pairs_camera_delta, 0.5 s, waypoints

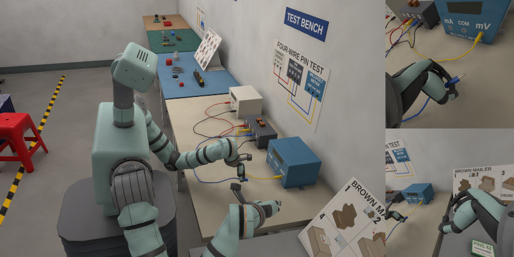R 206 225 882, -3 11 99, 100 -3 3, 17, tips 14 19 90, 14 60 91, 6 37 62. L 214 223 1236, 25 96 12, -28 19 -94, 1, tips 14 -28 90, 16 -46 91, 6 -37 53. Base. Camera 1709, -1 -85 -52

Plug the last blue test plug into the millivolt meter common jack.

R: position x=+0 y=+0 z=+0 grip=+1 thumb thumb_x=+0 thumb_y=+0 thumb_z=+0 middle middle_x=+0 middle_y=+0 middle_z=+0 | L: position x=+46 y=-19 z=+55 rotation rx=-4.5 ry=-19.7 rz=-7.5 grip=-1 thumb thumb_x=+3 thumb_y=-14 thumb_z=-7 index index_x=+3 index_y=+11 index_z=-7 middle middle_x=+0 middle_y=+0 middle_z=+0
